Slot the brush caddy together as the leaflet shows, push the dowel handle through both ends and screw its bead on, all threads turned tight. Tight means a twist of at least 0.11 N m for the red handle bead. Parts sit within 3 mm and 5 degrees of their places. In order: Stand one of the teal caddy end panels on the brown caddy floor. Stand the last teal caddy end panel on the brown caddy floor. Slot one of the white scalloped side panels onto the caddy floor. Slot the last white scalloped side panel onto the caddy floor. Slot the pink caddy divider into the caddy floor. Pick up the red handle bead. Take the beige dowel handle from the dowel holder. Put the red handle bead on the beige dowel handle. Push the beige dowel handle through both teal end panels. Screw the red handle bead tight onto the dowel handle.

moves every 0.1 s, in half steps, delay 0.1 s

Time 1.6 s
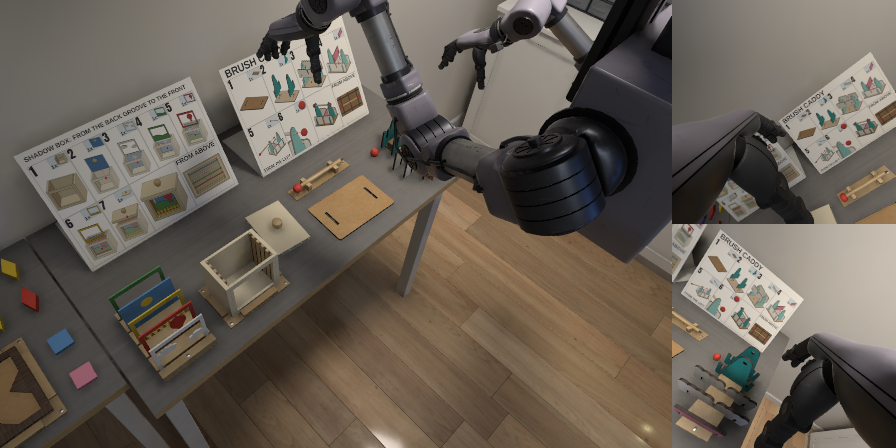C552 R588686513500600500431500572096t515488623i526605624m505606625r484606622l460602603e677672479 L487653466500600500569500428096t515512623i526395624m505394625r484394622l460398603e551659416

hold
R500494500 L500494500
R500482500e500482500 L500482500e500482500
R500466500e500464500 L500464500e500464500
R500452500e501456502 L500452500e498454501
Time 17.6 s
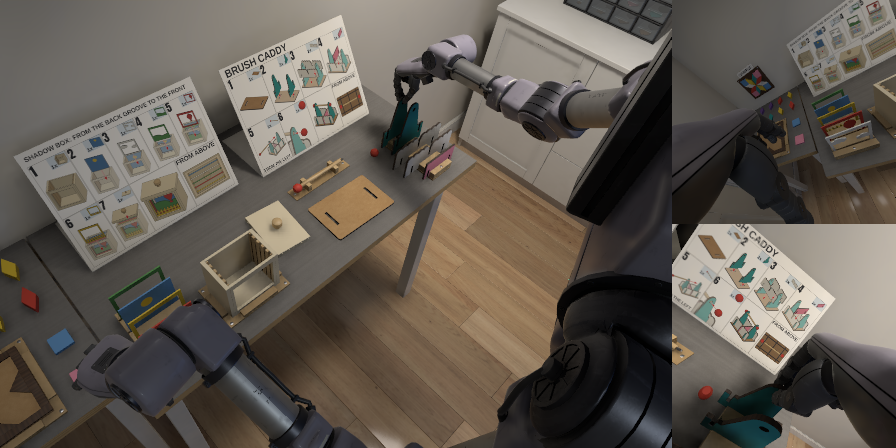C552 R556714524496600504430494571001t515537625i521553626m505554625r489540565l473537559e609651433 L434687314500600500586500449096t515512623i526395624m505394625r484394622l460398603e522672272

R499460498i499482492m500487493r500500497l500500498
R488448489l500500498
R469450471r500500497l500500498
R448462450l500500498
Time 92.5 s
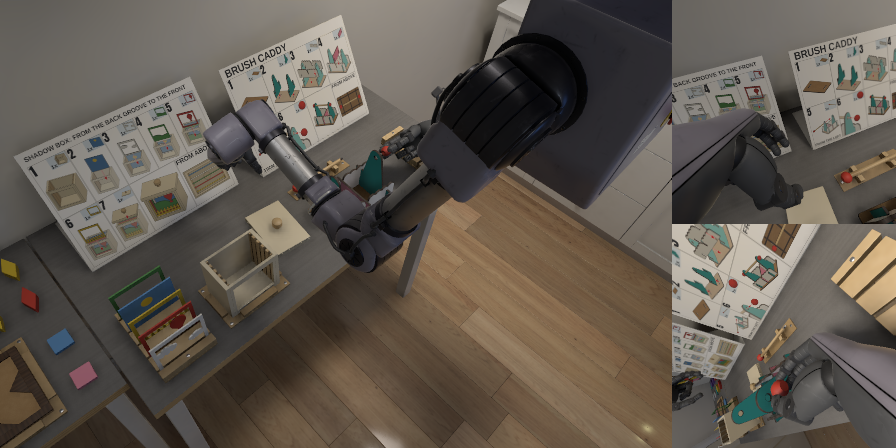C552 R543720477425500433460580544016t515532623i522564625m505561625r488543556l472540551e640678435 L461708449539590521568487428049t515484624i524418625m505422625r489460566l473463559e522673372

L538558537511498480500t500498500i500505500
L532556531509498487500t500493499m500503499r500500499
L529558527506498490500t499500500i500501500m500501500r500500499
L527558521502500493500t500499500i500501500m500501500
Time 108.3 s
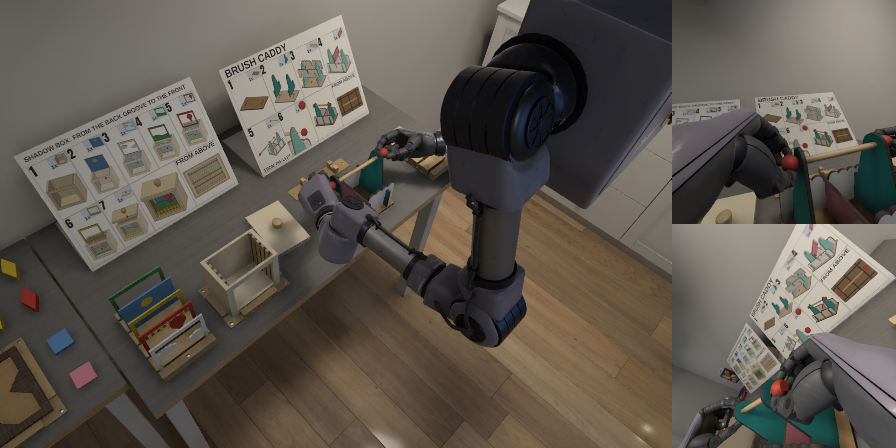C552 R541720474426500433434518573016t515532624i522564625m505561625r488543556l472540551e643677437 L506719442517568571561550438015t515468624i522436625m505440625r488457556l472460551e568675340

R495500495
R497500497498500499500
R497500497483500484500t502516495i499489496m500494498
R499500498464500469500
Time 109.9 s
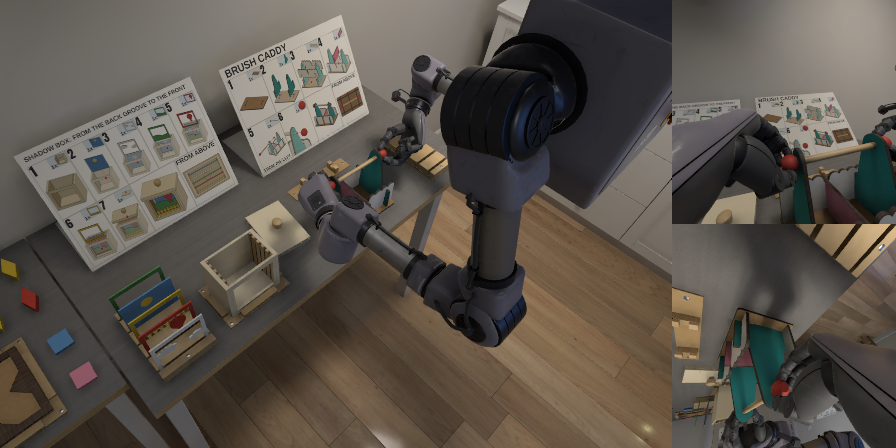C552 R540720474425500433541578454016t514531624i522563625m505561625r488543556l472540551e615675455 L506719442517568571561550438015t515468624i522435625m505439625r488457556l472460551e568675340

Rt504517495 Lt505477492i498521492m500503499
Ri499490497m500495498 Lt505475490i498522491m500505498
Lt505473489i498523490
R499500498501500502500t502510497i500495498m500498499 Li498523491
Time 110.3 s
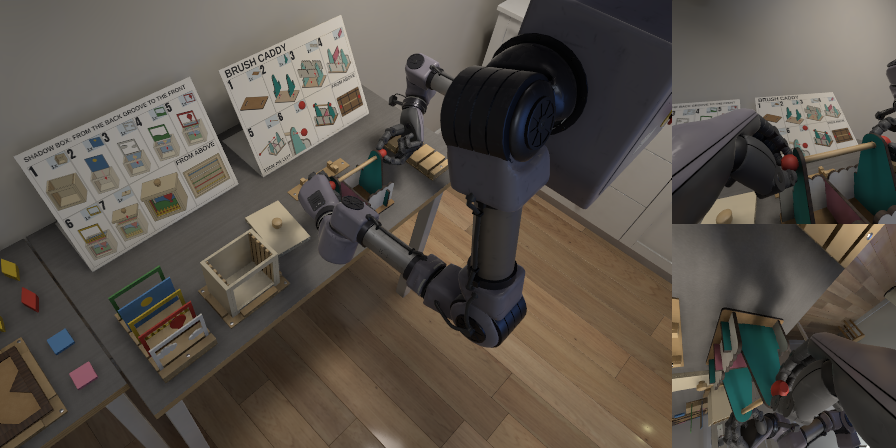C552 R540720474426500433548571448016t515531624i522563625m505560625r488543556l472540551e612674458 L506719442517568571561550438015t515468624i522435626m505439625r488457556l472460551e568675340

R499500498504500505500t500501500i500499500m500499500
R499500498512502511500t500499500i500500499m500501500
R499500498524504524500i500501500
R501502498537504543500t500499500m500501500
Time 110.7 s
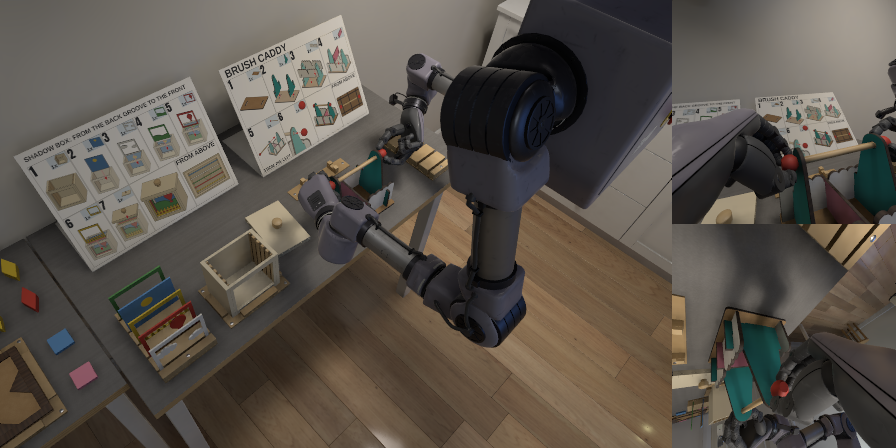C552 R540720474426500433544575451018t515529624i522564625m505561625r488543556l472540551e614674456 L506719442517568571561550438015t515468624i522435625m505440625r488457556l472460551e568675340

R502504499553506564500i500501500m500502500
R502504501562506578500t499496500i500504500m500505500
R504504501566504585500t500494500i501506501m500508500r500498504l500499504
R502504501565500583500t500496500i500504501m500506500r500497506l501498505
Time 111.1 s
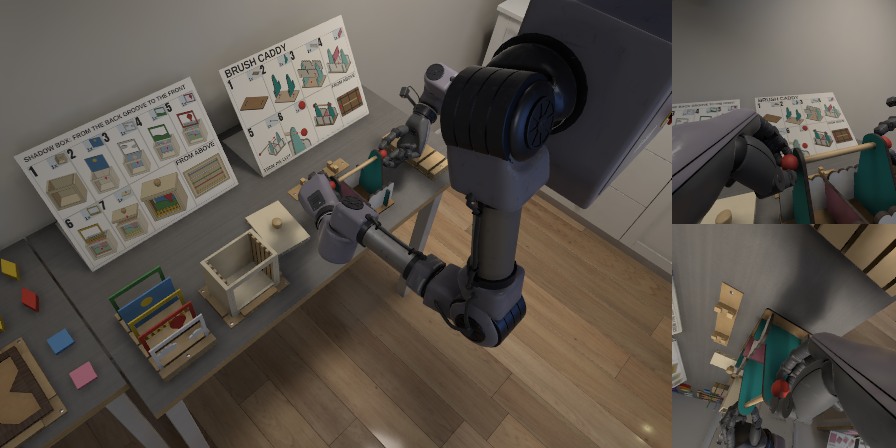C552 R540720473426490434503598483023t515527624i522566625m505564625r488543556l472540551e626678446 L506719442517568571561550438015t515467624i522435626m505440625r488457556l472460551e568675340

R501504502565496581500t500499500i500501500m500503500r500498508l501498506
R497504505565492581500i500499500l500499505
R498504507567490583500r500500504
R496500509570490578500l500500502
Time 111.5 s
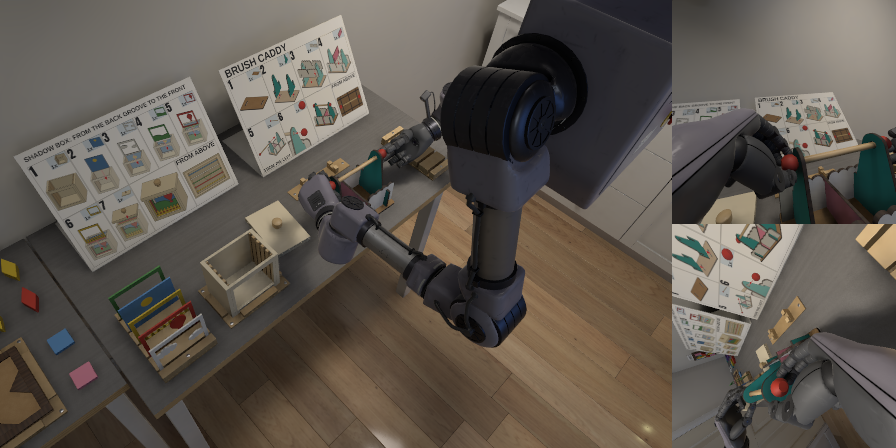C552 R540720473439481423443578527031t515524624i523570625m505570625r489540564l473538557e634678445 L506719442517568571561550438015t515467624i522435626m505440625r488457556l472460551e568675340

R496498507573490573500
R497496505575492572500
R499494502578498571500
R500494500580500569500
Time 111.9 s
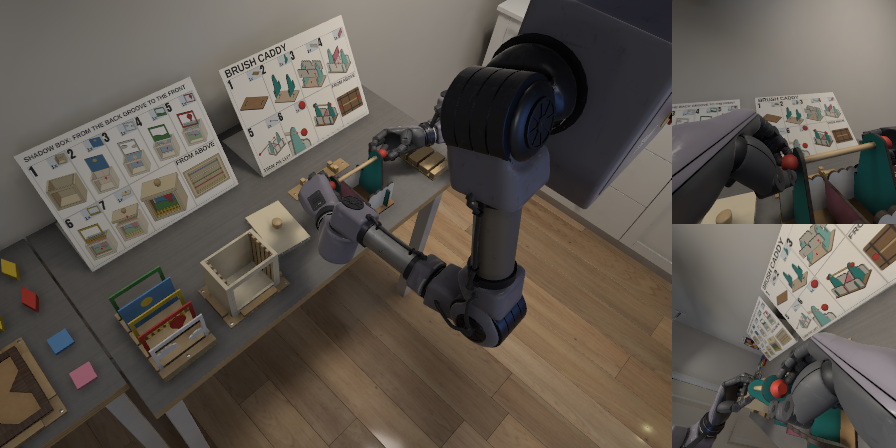C552 R540720474453495412412512546031t515524624i522569625m505570625r489540566l473538559e628676454 L506719442517568571561550438015t515467624i522435626m505440625r488457556l472460551e568675340

R502494499578500569500
R502494499578500569500
R502494499580500569500
R503496497577500567500
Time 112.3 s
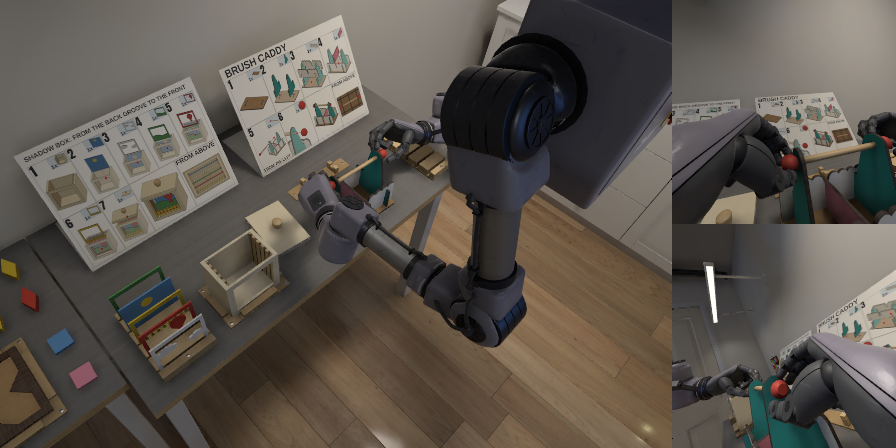C552 R540720474448521417426442532031t515524624i522569625m505570625r489540566l473538559e622674462 L506719442517568571561550438015t515467624i522435626m505440625r488457556l472460551e568675340

R503496495578498569500
R503496495578498571500
R505498495578498569500
R504500493577500567500
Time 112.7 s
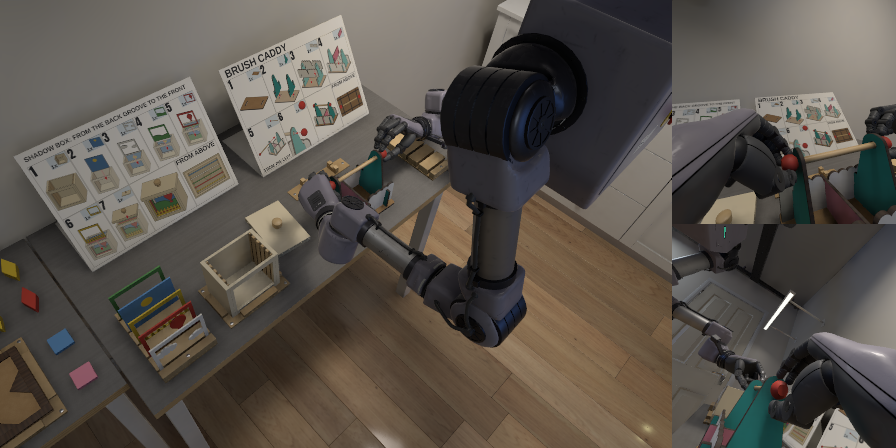C552 R540719474432534435468406485031t515524624i522569625m505570625r489540566l473538559e614670469 L506719442517568571561550438015t515467624i522435626m505440625r488457556l472460551e568675340

R504502493577500567500
R505502495571498561500 Lt505474490i498523490m500504499
R501502498555498547500
R501502498533500530500
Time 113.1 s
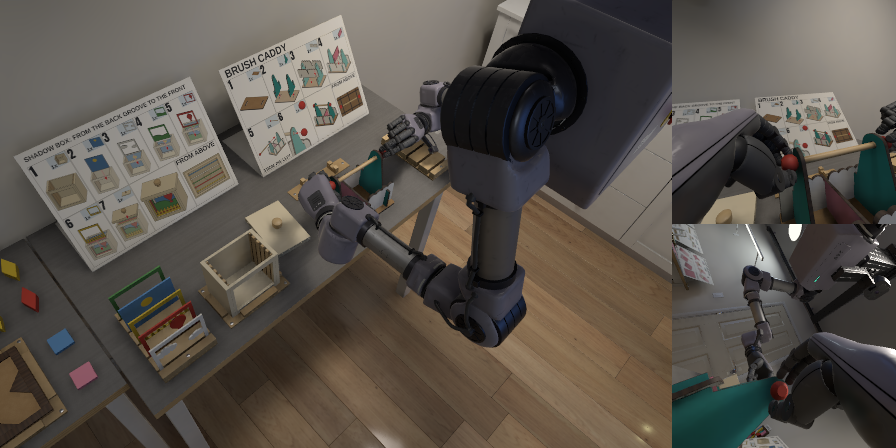C552 R541719474416527453513426434031t515524624i522569625m505570625r489540566l473538559e614670468 L506719442517568571561550438015t515468624i522435625m505440625r488457556l472460551e568675340

R500500500516500514500
hold
hold
R500500500
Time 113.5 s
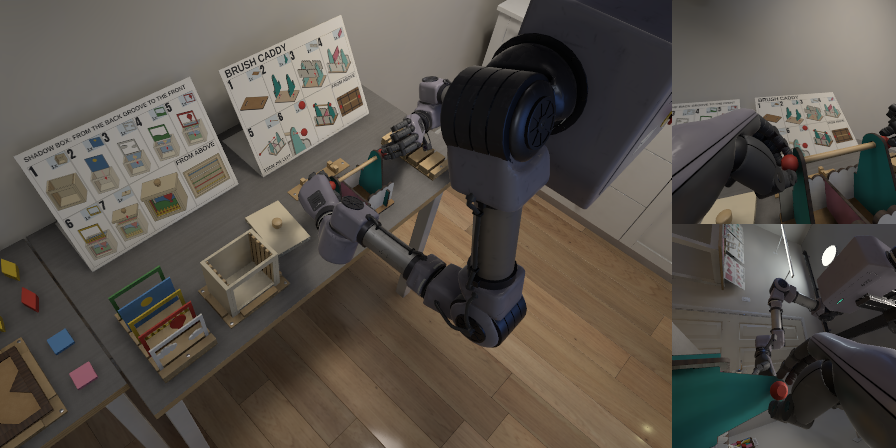C552 R541719474412522457523440423031t515524624i522569625m505570625r489540566l473538559e615671467 L506719442517568571561550438015t515468624i522435625m505440625r488457556l472460551e568675340

Rt500503500i500496500m500497500
R500500500497500497500t500505500i499495500m500495500
R500498500495500495500t500505500i499494500m500495500
R498498501492500494500t500505500i500495500m500495500
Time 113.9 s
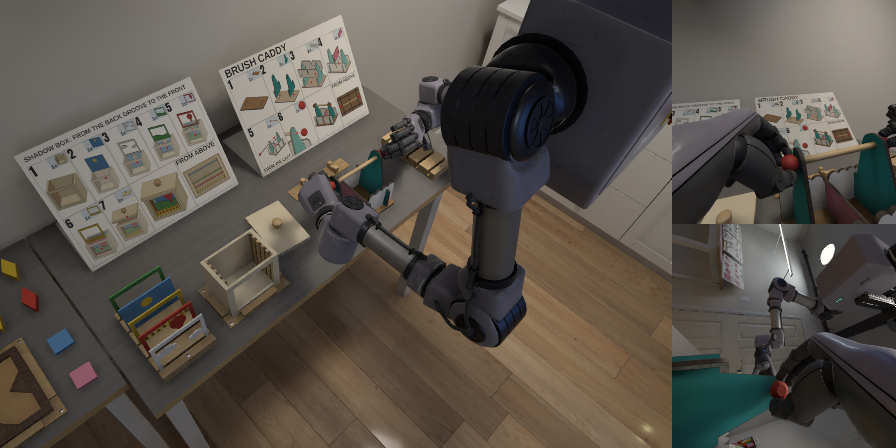C552 R541719474413523457522438424023t515527624i522565626m505566625r489540566l473538559e615671467 L506719442517568571561550438015t515468624i522435625m505440625r488457556l472460551e568675340

R499500502484500488500t501503499i500498499m500499499
R499498502473500477500t502514496i499493498m500495498r500501499l500500499
R499498502456500461500t503524491i499488495m500491495r500500497l500500497
R497498503436500443500t503525491i499486495m500490496r500500497
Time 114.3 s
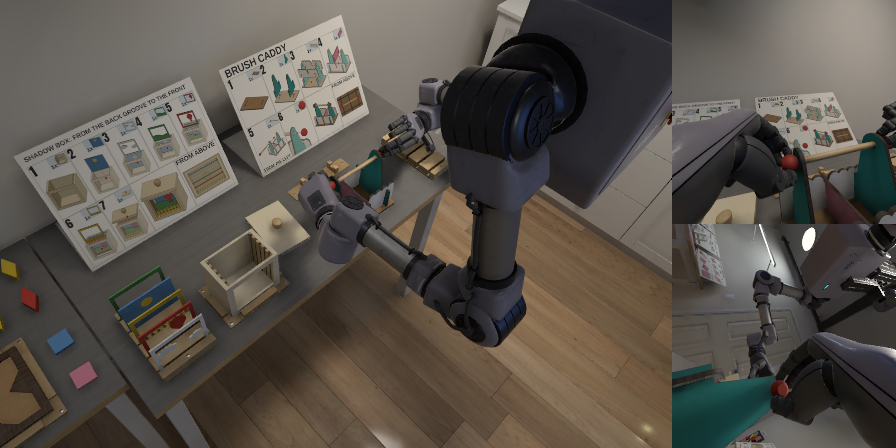C552 R541719474416527452512424436017t514531624i522564625m505562624r489540565l473538559e614670469 L506719442517568571561550438015t515468624i522435625m505440625r488457556l472460551e568675340

R493498506425500434500t503523491r500500497l500500498
R495500505420500429500t504525490i499485495m500490496r500500497l500500498
R495502504420500429500t505525490r500500497l500500498
R497504503419500427500m500489495r500500497l500500498
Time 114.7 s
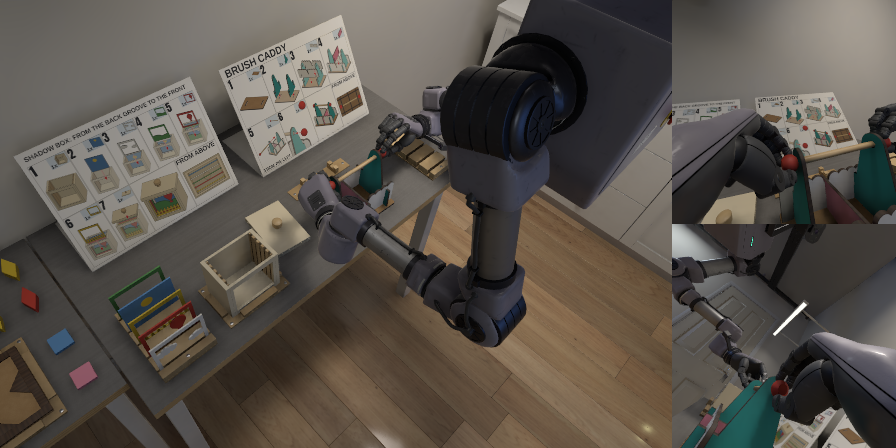C552 R540719474433534434466407486016t513532623i522563625m505562624r489540561l473538555e614670470 L506719442517568571561550438015t515468624i522435625m505440625r488457556l472460551e568675340

R497504503420500429500r500501497l500501498
R497506503420502429500t505523491m500490496l500501498
R496506501420502429500
R498506501419500427500t504522492i499486495m500491496r500501499l500501498
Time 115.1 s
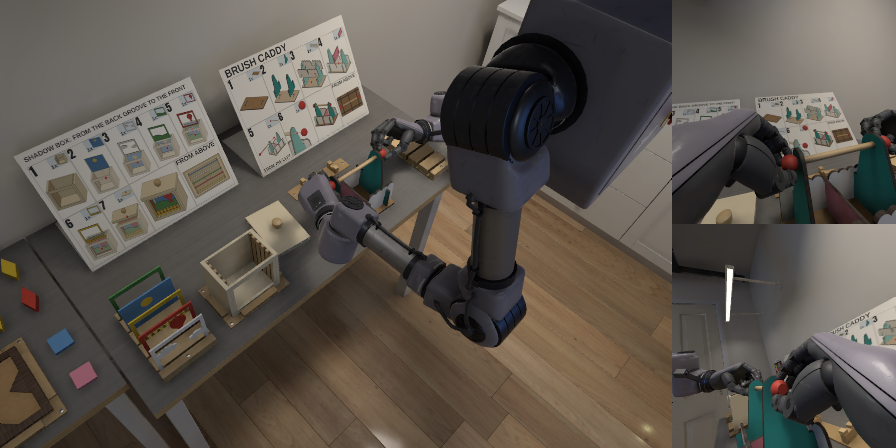C552 R540720475449520416423446534016t514532623i522564625m505562624r488541557l473538553e621673463 L506719442517568571561550438015t515468624i522435625m505440625r488457556l472460551e568675340

R500508500422500429500
R499508498422502429500
R501506498419502427500t504521492r500501499l500501499
R503506497420502429500
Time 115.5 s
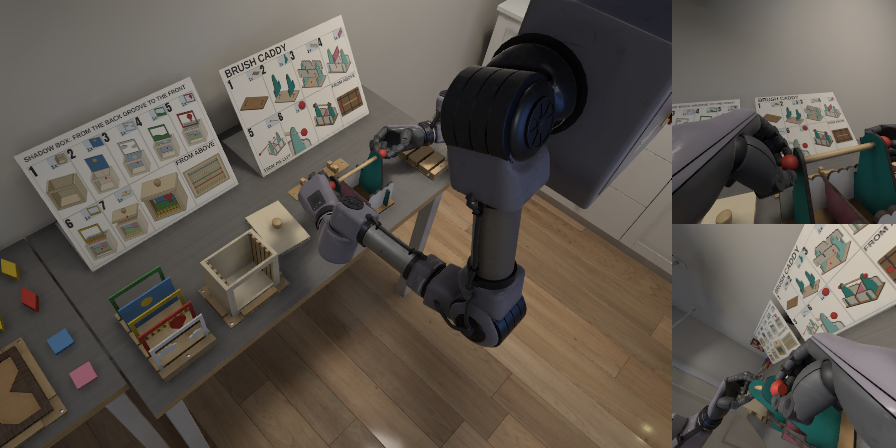C552 R540720474453493412413519545016t515532624i522564625m505562624r488542557l472539551e628676455 L506719442517568571561550438015t515468624i522435625m505440625r488457556l472460551e568675340

R503506495420500429500i499487496
R503504495420500429500
R503502495419500427500
R505502495419500427500
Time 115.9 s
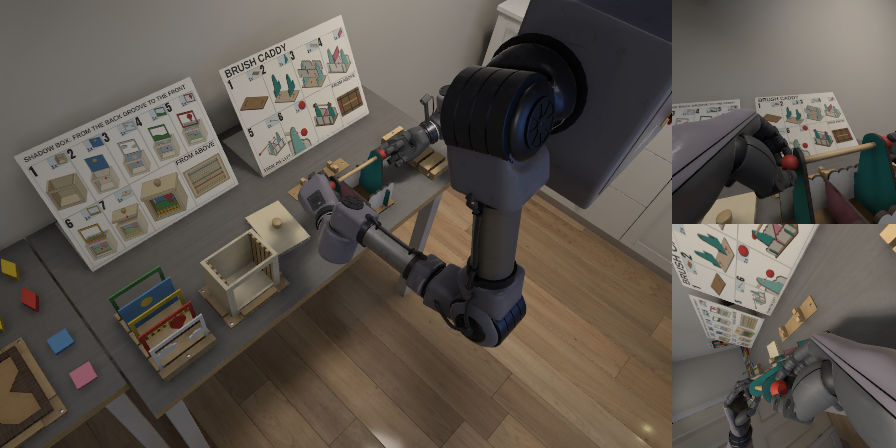C552 R541720474442470424442580513016t515532624i522564625m505562624r488543556l472540550e630677450 L506719442517568571561550438015t515468624i522435625m505440625r488457556l472460551e568675340

R503500495420498429500
R503498495420498429500
R503498495419498427500
R503496495420500431500t503520493m500492497
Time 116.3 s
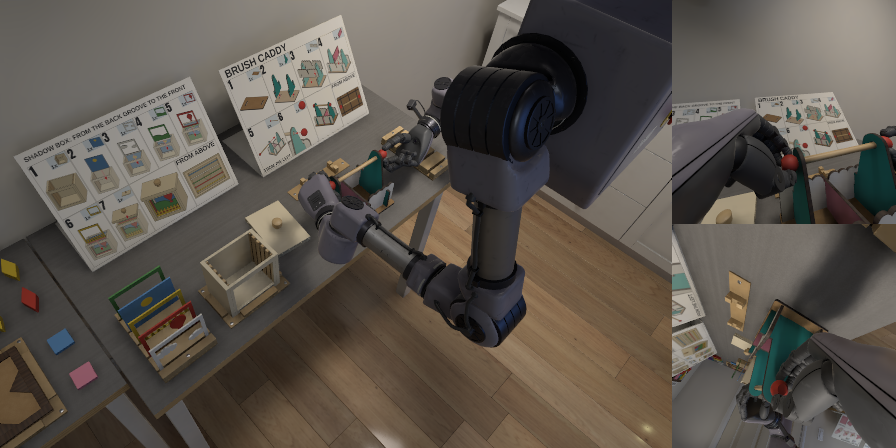C552 R541720474424467444491590458016t515532624i522564625m505562624r488543556l472540550e628677451 L506719442517568571561550438015t515468624i522435625m505440625r488457556l472460551e568675340

R503494495420500429500
R501494498420498429500
R500494500428498437500
R500494500444498449500
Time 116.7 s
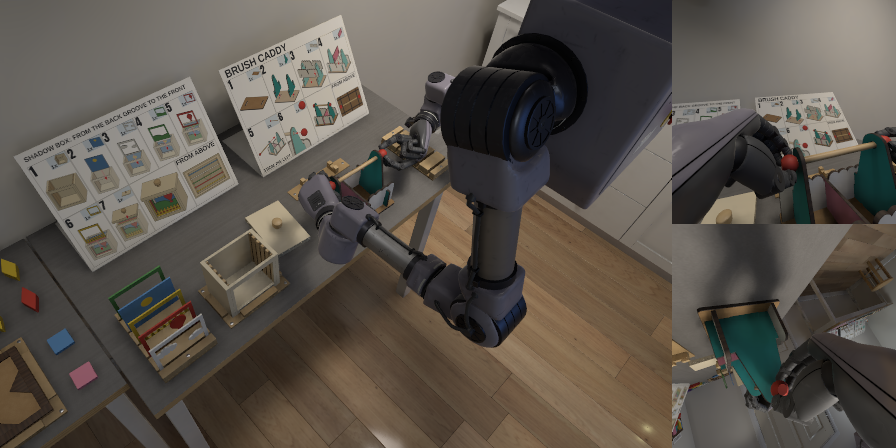C552 R541720473410484460529544415016t514532624i522563625m505562624r488543556l472540550e623675457 L506719442517568571561550438015t515468624i522435625m505440625r488457556l472460551e568675340

R501496498464498467500
R500498500484500486500
R500500500495500497500
hold
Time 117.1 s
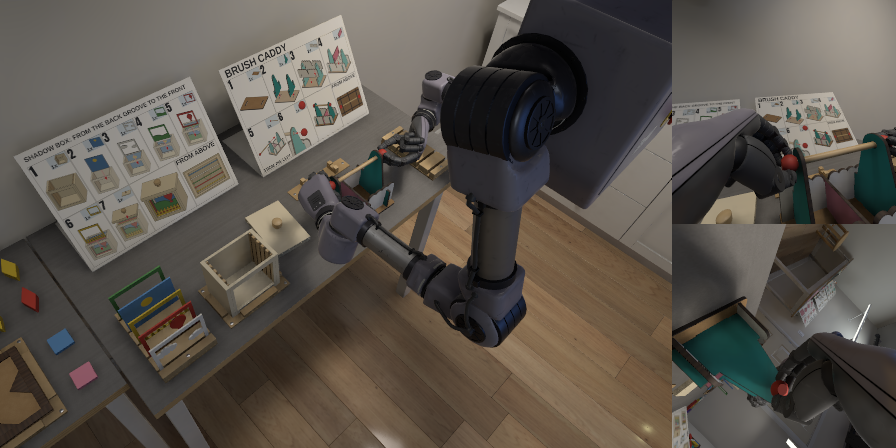C552 R541719473407494463536516408016t514532624i522563625m505562624r488543556l472540550e620674460 L506719442517568571561550438015t515468624i522435625m505440625r488457556l472460551e568675340

hold
R498500501503500503500t502511497i499493498m500496498
R500500500509500508500t500501500i500499500m500499500
R500502500522500519500t500499500i500501500m500501500
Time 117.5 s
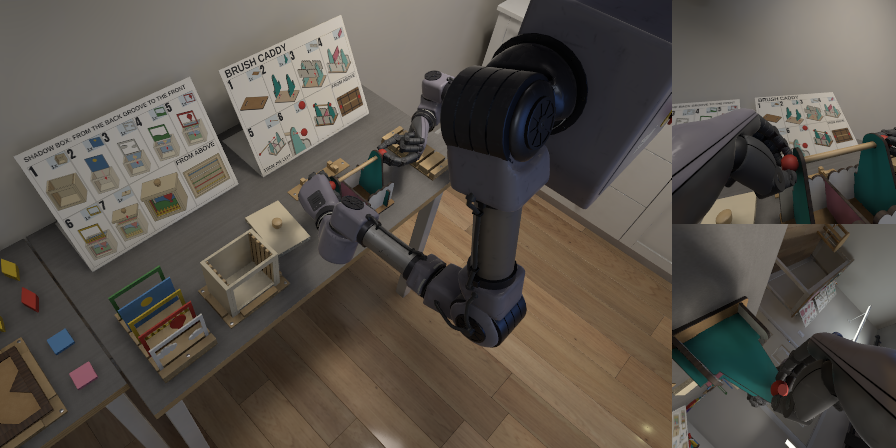C552 R541719474408493462536518408017t514531624i522564625m505562624r488543556l472540550e620674461 L506719442517568571561550438015t515468624i522436625m505440625r488457556l472460551e568675340

R500504500536500533500
R498506499556500551500i500501500m500501500
R498506501572500563500t500500499m500502500
R499506502580502569500t500496500i500504500m500505500
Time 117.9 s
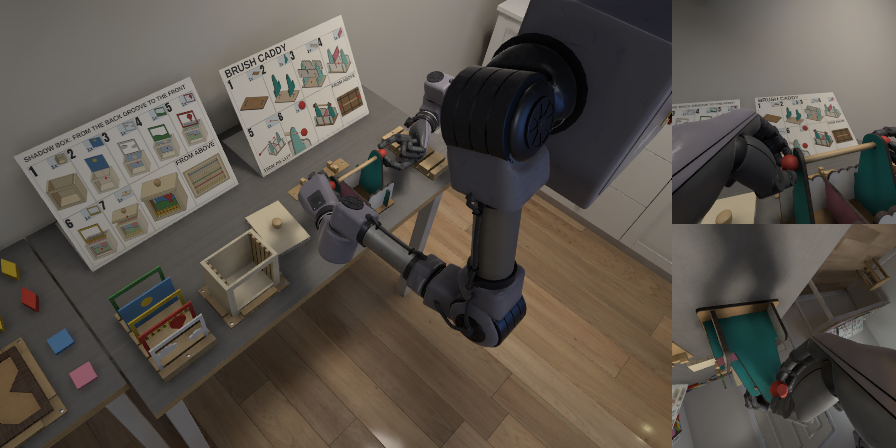C552 R541720473412478457524557422020t514529624i522566626m505563624r488543556l472540550e622675457 L506719442517568571561550438015t514468624i522436625m505440625r488457556l472460551e568675340

R497504503581502573500t500495500i500504499m500506500r500498504l500498504
R495504504581500573500i500503500m500504501r500499505l500499504
R495502505580500571500i500501500r500499505l500499504
R495500505580502571500r500499506l500499505
